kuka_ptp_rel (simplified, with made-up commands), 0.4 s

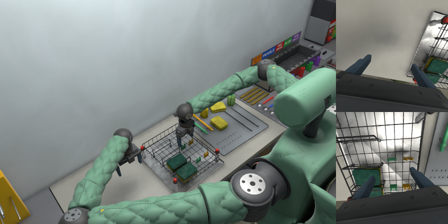R joints 81 29 -99 107 78 -79 69, 691 7 943, 1 0 -100, 18 -98 0, 96. L joints 92 65 -105 115 85 -77 50, 683 374 1008, 0 0 -100, 1 -100 0, 110. Torso joints 786. Base. Camera -216 740 2171, 62 -43 -66, -61 -79 -6

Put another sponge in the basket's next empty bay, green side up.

R: PTP_REL {A1 0.98, A2 7.36, A3 -0.56, A4 -1.30, A5 1.53, A6 1.79, A7 -18.29}
L: PTP_REL {A1 0.01, A2 0.05, A3 0.01, A4 -0.03, A5 0.04, A6 0.01, A7 -0.09}
